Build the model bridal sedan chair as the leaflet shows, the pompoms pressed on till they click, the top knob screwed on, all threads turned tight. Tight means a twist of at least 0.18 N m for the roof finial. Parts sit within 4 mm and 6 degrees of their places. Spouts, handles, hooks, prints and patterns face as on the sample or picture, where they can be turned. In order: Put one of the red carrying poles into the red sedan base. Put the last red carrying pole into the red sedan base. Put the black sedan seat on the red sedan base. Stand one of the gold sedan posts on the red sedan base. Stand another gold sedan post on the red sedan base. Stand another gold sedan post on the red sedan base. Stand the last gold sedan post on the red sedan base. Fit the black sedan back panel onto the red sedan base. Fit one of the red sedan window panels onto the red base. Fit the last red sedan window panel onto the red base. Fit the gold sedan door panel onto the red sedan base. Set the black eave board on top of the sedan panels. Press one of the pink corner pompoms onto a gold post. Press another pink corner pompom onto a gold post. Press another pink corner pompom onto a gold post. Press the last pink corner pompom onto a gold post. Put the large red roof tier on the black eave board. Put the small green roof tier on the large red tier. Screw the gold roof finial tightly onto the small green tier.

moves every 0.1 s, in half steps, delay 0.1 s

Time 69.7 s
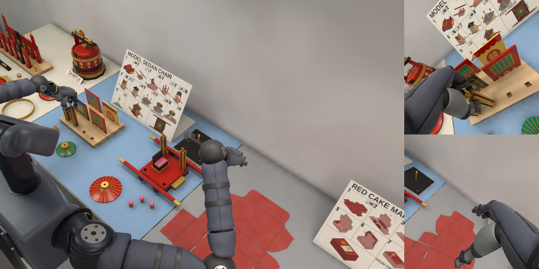C547 R532748442500600500564500577096t515488623i521606624m504606625r487607622l472604602e524740354 L367805569500600500436500424009t515471625i515440626m507456574r490460566l479460559e298739494

Lt501492498i501508497m500500499r500500499
Lt502484495i503515494m500500497r500500497l500500498
Lt502480493i503519492
L500496500m500500497r500500497l501500497
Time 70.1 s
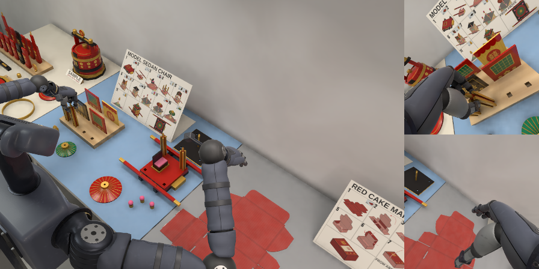C547 R532748442500600500564500577096t515488623i521606624m504606625r487607622l472604602e524740354 L367805569500600500436500424006t515470624i516441625m507456572r490460563l479460557e298739494

L500480500t502480493i504519492m500500497r500500497
L502460499t502481494m500500497l501499498
L514448490m500500497r500500497l500500498
L531446477
